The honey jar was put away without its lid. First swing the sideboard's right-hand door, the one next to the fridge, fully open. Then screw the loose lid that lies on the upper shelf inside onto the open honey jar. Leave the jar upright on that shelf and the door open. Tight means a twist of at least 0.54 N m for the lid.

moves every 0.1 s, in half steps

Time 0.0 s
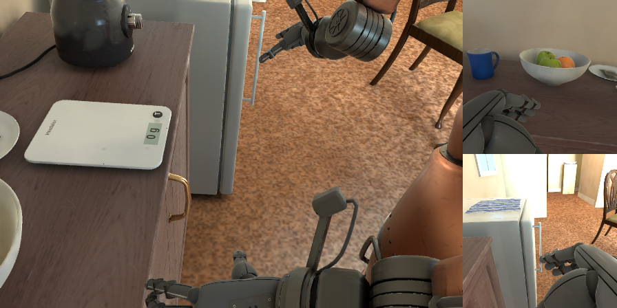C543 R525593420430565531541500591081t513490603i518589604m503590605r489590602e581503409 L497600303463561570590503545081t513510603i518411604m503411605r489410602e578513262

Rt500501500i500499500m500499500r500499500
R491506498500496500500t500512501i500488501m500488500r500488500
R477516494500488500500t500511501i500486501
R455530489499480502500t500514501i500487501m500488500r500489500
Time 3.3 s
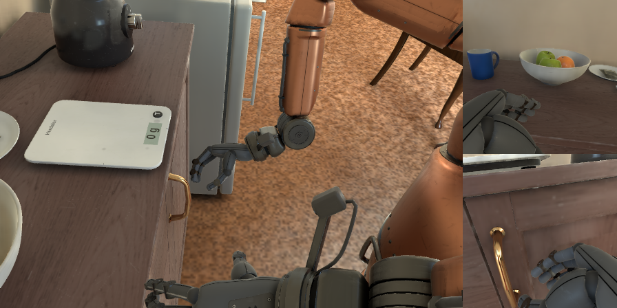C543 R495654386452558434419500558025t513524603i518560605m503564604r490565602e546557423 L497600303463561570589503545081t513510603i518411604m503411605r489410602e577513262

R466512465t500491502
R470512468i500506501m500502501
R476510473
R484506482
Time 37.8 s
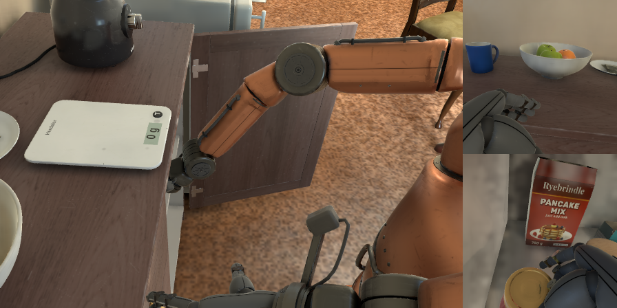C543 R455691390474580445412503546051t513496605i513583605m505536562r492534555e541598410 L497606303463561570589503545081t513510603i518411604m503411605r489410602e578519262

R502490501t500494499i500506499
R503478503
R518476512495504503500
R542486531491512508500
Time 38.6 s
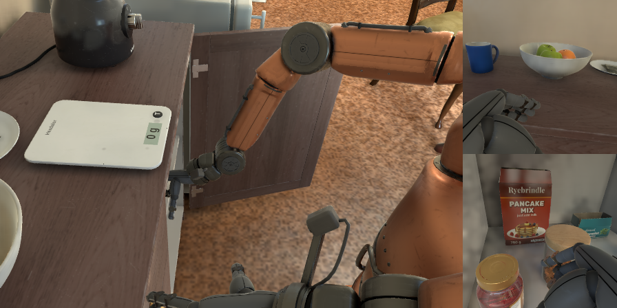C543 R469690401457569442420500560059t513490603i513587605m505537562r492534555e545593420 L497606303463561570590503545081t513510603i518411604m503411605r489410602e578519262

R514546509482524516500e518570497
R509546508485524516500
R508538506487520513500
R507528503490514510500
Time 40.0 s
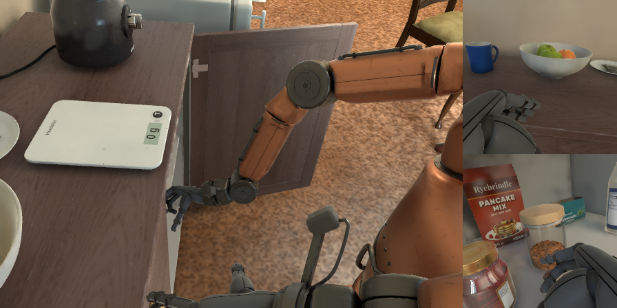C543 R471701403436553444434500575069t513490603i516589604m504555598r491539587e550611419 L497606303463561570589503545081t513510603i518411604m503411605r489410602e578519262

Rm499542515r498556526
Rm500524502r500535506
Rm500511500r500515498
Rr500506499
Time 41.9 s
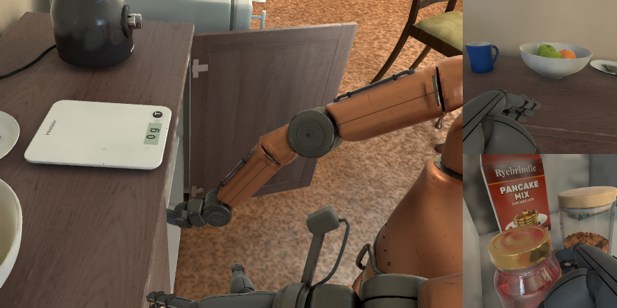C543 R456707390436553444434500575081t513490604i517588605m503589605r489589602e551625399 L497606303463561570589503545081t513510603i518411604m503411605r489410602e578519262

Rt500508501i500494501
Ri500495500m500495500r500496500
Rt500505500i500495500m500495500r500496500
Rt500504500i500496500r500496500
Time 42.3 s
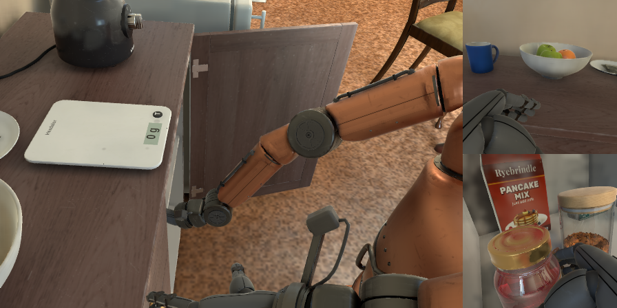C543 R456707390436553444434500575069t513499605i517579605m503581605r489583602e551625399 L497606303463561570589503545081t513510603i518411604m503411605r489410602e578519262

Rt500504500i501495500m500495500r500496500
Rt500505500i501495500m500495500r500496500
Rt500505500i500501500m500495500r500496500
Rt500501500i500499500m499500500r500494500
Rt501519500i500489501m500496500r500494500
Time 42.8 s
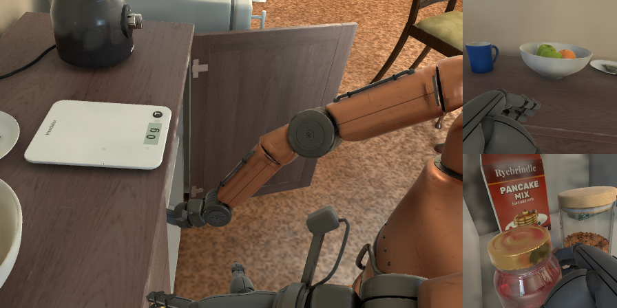C543 R456707390436553444434500575065t513501604i518578605m503578605r489577602e551625399 L497606303463561570589503545081t513510603i518411604m503411605r489410602e578519262

Rt502536495i500479499m500490499
Rt503547489i499474497m501486498r500494500
hold
Rt503546488i499473497m500486498
Rr501494500
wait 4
R502500501
hold
hold
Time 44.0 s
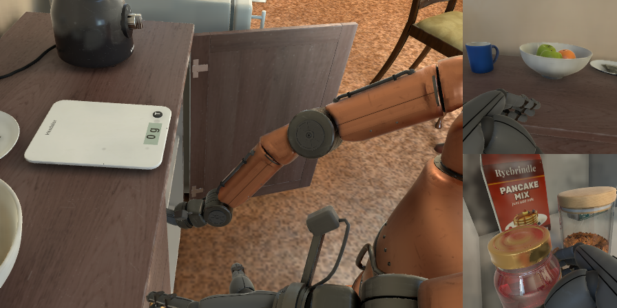C543 R456707390436553444434499575061t513503605i517577605m503577605r489576602e551626399 L497606303463561570589503545081t513510603i518411604m503411605r489410602e578519262

hold
R503488500 L502500510497494497500t500499500r500504500
R510476500 L508502519494486495500t500489503i500506502m500503501
R526468506499500502500 L512504530489478494500t500497501i500503501m500504500
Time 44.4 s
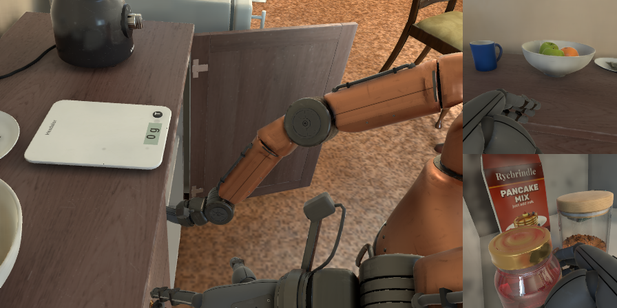C543 R458705390436553444434500575061t513503605i517577605m503577605r489576602e549621402 L498607306460564566586502551081t513506605i518413605m503412606r490413602e577518266

R551466510 L515508535486472491500t500486503i500509502m500507500
R577466513 L516508541483468489500t500503500i500499500m500502500
R595470516 L517508542484466487500t500503499i500498499
R607470514500498500500 L517508542486464486500m500498500
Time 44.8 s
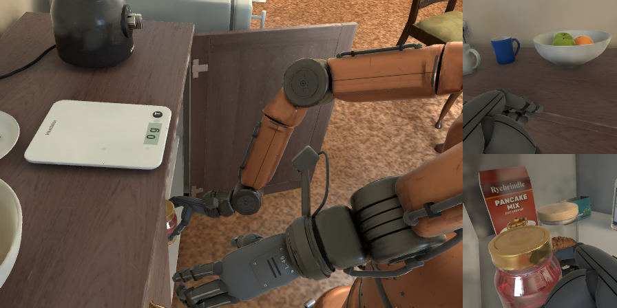C543 R476698393436553444434500575061t513503605i517577605m503577605r489576602e548609416 L501609314453574548572502569076t513505605i518417606m503415606r489414602e576513284

R606466506500494500500 L516508541486464486500
R592452485499486502500 L516508541487466484500
R579438463499478502500 L517508542490466484500
R567428452500474500500 L514508543490464484500
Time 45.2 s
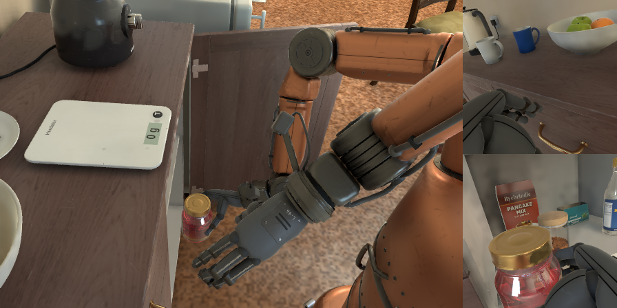C543 R495688389443553438426500568061t512503605i517577605m503577605r489576602e550597427 L504611323452583528553502585078t513507604i518418606m503414605r489414602e577512304

R564426446500472500500 L514510543491464482500
R561426441500472500500 L516510544494466482500
R558424441499472502500 L514510543494466482500
R549420439497470500500 L514510543494466482500
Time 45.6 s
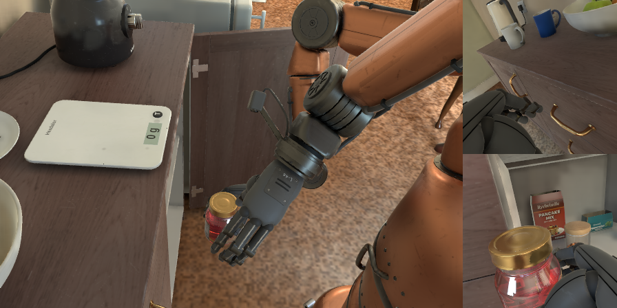C543 R508672376456553427414500552061t512503605i517577605m503577605r489576602e549583429 L507613332458590512530501595078t513507604i518418606m503414605r489414602e575516316

R540418437498468499500 L514510543495466481500
R536418436500468500500 L514510543498466480500
R534422442499470502500 L513510541499466482500
R525438456499476502500 L513510541499466482500
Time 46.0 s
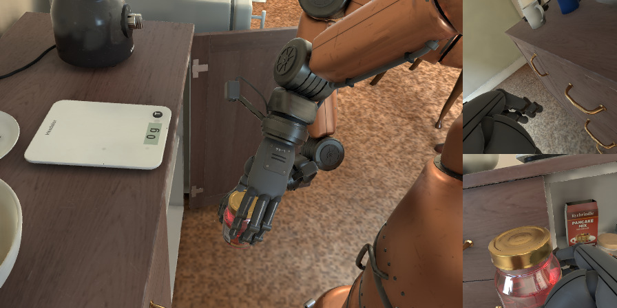C543 R516655363473553419405500531061t512503605i517577605m503577605r489576602e548567427 L510616341470595501504501600078t513507604i518418606m503414605r489414602e570524324

R517458470500484500500 L514510543501466480500
R510478485 L512510543502466481500
R504492495 L510510542504468483500
L513510541504468483500
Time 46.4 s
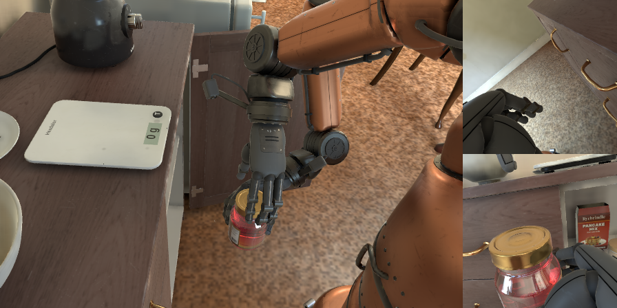C543 R518652360477553418404500527061t512503605i517577605m503577605r489576602e549562426 L513618350484599497480500598078t513507604i518418606m503414605r489414602e564535330

L511510540504466483500
L511508540507468482500
L511508534507470485500
L510506526506476489500
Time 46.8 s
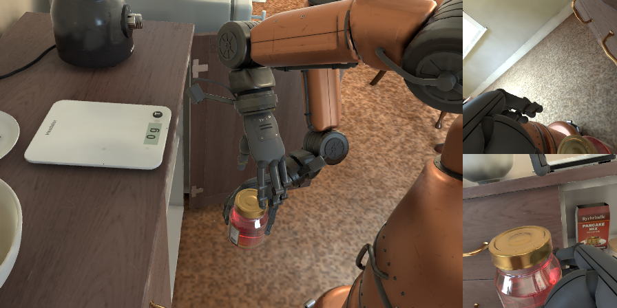C543 R518652360477553418404500527061t512503605i517577605m503577605r489576602e549562426 L516620358497600498457500590078t513507604i518418606m503414605r489414602e560547334

L506504521506484492500
L502502510
L502502501500498500500
hold
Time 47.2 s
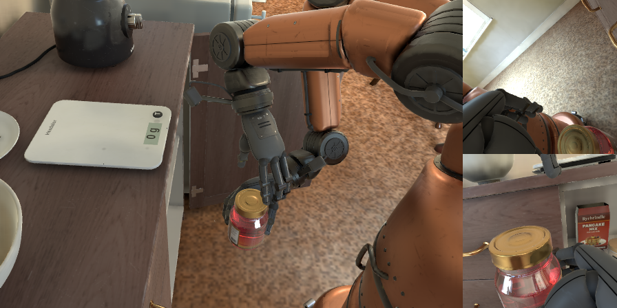C543 R518652360477553418404500527061t512503605i517577605m503577605r489576602e549562426 L517621360500600500452500588078t513507604i518418606m503414605r489414602e559551335

hold
L497516503t500498500i500498499m500502500r500502500
L494536508t500493501m500501500e486538504
L494550508t500499500i500498499m500502500e484546500
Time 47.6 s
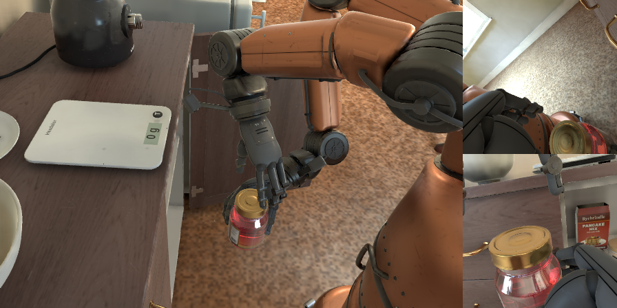C543 R518652360477553418404500527061t512503605i517577605m503577605r489576602e549562426 L516626361500600500452500588073t513503605i517419607m503415605r490415602e558554336

L496554505t500494501i500498499
L497544503t500503500i500497499
L499530502t500502500
L500514500
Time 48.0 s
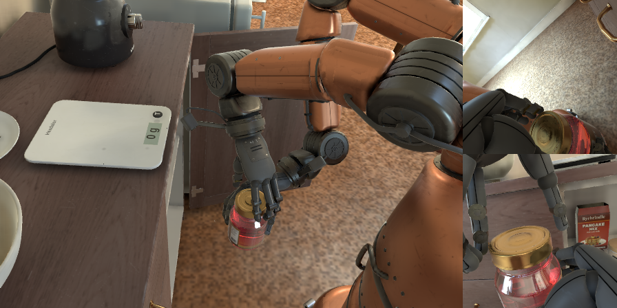C543 R518652360477553418404500527061t512503605i517577605m503577605r489576602e549562426 L515635361500600500452500588074t513505605i517420607m503416605r490416602e556562336

hold
hold
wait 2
L503498500
hold
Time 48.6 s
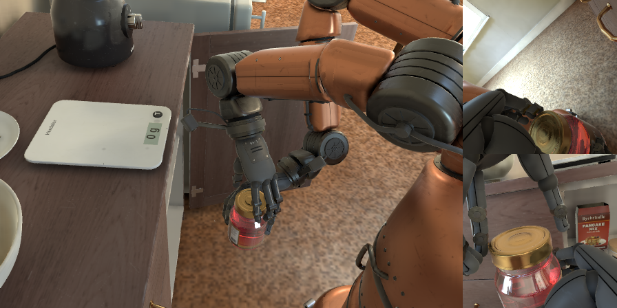C543 R518652360477553418404500527061t512503605i517577605m503577605r489576602e549562426 L516635361500600500452500588074t513505605i517420607m503416605r490416602e556562336

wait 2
L501500498t500496500i500497499m500505500r500505500
L504502498
Lr500505500
Lt500497500m500505500r500505500
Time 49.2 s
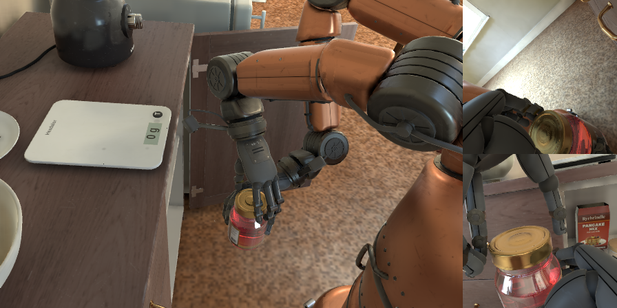C543 R518652360477553418404500527061t512503605i517577605m503577605r489576602e549562426 L516635361500600500452500588068t513501605i517421607m503421605r490420602e556561336

Lt500497500m500505500r500505500
Lt500497500i500493498m500505500r500505500
Lt500497500i500492498m500505500r500505500
Lt500497500m500505500r500505500
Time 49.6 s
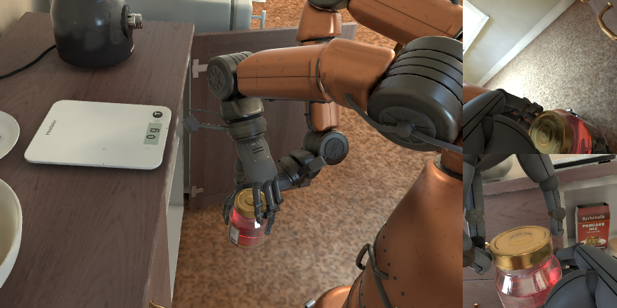C543 R518652360477553418404500527061t512503605i517577605m503577605r489576602e549562426 L516635361500600500452500588064t513498605i517417606m503425605r490426602e556561336

Lt500497500m500499500r500505500
Lt500497500m500499500r500505500
Lt500497500r500505500
Lt500497500r500505500
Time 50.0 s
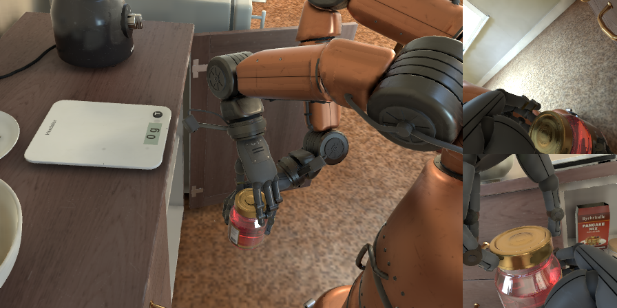C543 R518652360477553418404500527061t512504605i517577605m503577605r489576602e549562426 L516635361500600500452500588063t513495605i517413605m503425606r490432602e556561336

Lr499500500
Lt500493500i500505502m500503500r500492500
L500500500500510500500t501475497i500515503m500508499
L500500500500524500500t503461490i500524503m500513498
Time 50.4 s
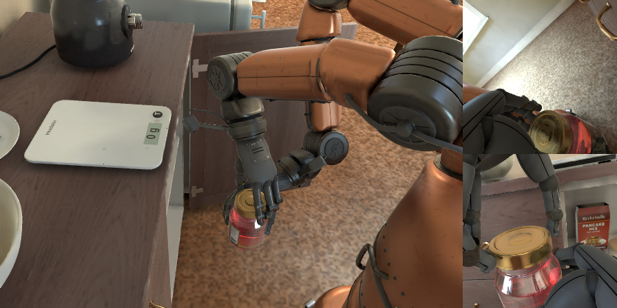C543 R518652360477553418404500527061t512503605i517577605m503577605r489576602e549562426 L516635361500600500455500589057t513491605i517418606m503425606r489427602e556561336

L500498500500542500500t503460488i500523502m500515497
L501500498500558500500t502460486i499521500m501521496r500506500
L501500498500572500500t502461485i499521498m501523495
Rt503545488m502485498r500494500 L501500498498582499500i499521498r500506500
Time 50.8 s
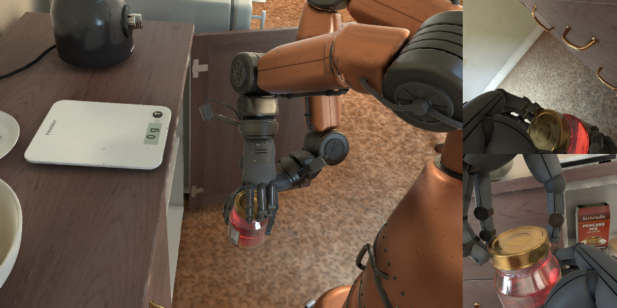C543 R518652360477553418404500527061t512503605i517577605m503577605r489576602e548562426 L516635361500600501494499600051t514488605i518425607m502425605r489428602e558553336

L500500500498586499500t502460485r500506499
L500498500500586500500e519440482
L501498498500588500500i499518499m502521496r500502500
L501500498500588500500t502459485r501498500
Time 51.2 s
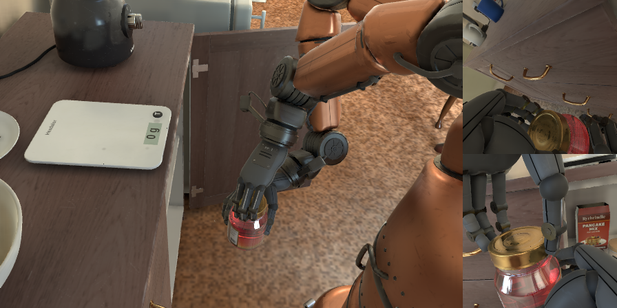C543 R518652360477553418404500527061t512504605i517577605m504577605r489576602e548562426 L516635362500600500556500583051t514489605i518426607m502426605r489430602e562541332

L501500498500588500500
L500500497500586500500r501502500
L498500499502586501500r500506500
L498500499502586501500
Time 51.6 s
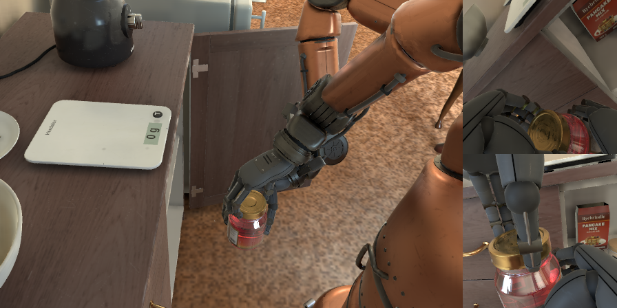C543 R518652360477553418404500527061t512504605i517577605m504577605r489576602e549562426 L517636362500600500595500531051t514489605i518426607m502425605r490430602e564531324

L498500499500588500500t501459485m502521496r500502500
L498500499501588498500r500499500
L498498499503588500500
L498500499503586500500r501502500
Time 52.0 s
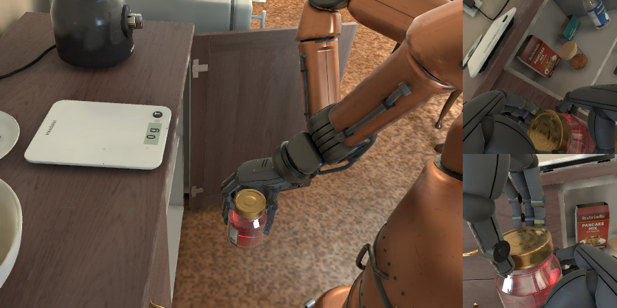C543 R518652361477553418404500527061t513504605i517577605m504577605r489576602e549562426 L518636362500600500594500465051t513489605i518426607m502425605r489429602e562528312

L498500499503586500500r501505500
L497498500503588500500
L497498500503588500500r500503500
L497498500503588500500
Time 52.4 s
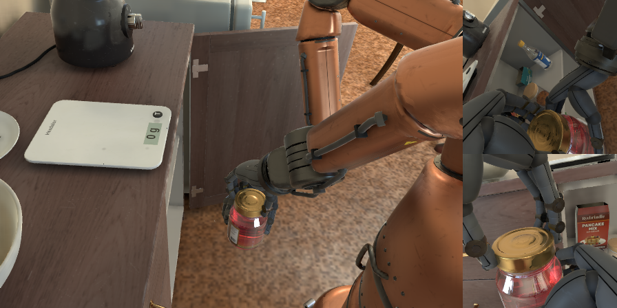C543 R518652361477553418404500527061t512504605i517577605m504577605r489576602e549562426 L518636362500600499553499415051t513489605i518426607m502425605r490430602e557532298

L496498499503588500500
L494498501503588500500e474544481
L496498502503588500500
L496498502503588500500
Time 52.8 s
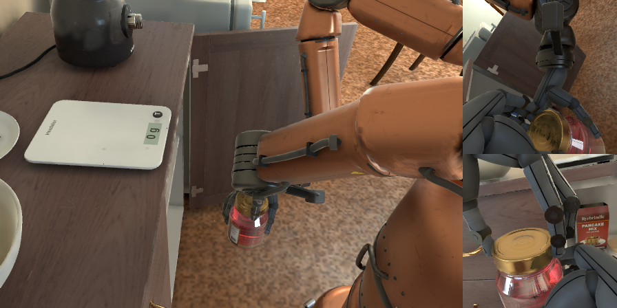C543 R518652361477553418404500527061t511504604i517577605m504577605r489576602e549562426 L518636361500600499490499401051t513489605i518426607m502425605r489430602e551540294

L496498502504588498500
L497498503504586498500
Rt506545488m500485498r501493500 L496498505504580498500
L498496506503568500500
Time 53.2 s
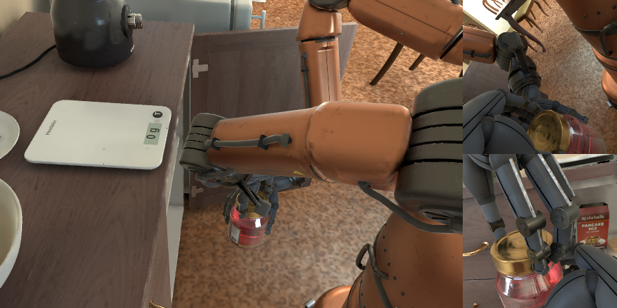C543 R518652361477553418404500527061t511504604i517577605m504577605r489576602e549562426 L517636360500600499432499426051t513489605i518426607m502425605r489430602e547552300

L499498504503552500500
L499498504503538497500
L502498504503524497500
L502498504
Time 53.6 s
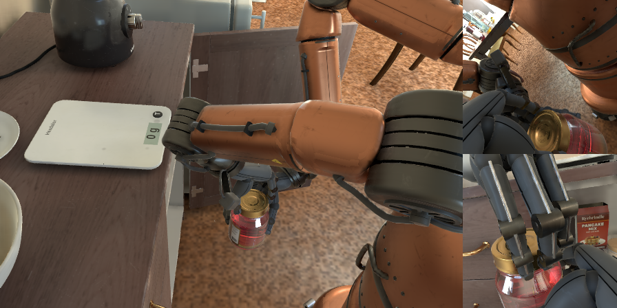C543 R518652361477553418404500527061t512503605i517577605m503577605r489576602e549562426 L517636360500600499413499450051t513489605i518426607m502425605r489430602e546558306

hold
hold
R498498499500498500500 L501498506501510498500
L501498506501520498500
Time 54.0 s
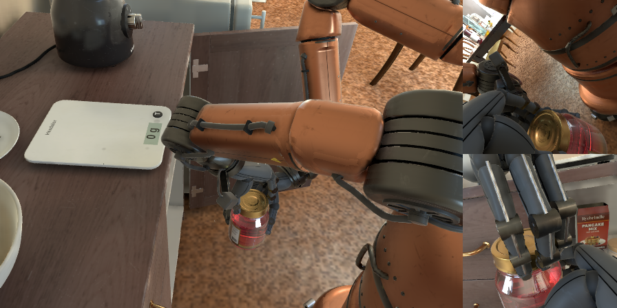C543 R518652360477553418404500527061t513503605i517577605m503577605r489576602e549562426 L517636360499600499411499454051t513489605i518426607m502425605r489430602e546559307

L501498506501522498500
L502498504503520500500t499459485i499518499m503521496r501500500
L503498503501514498500r501498500
L503498503501506498500
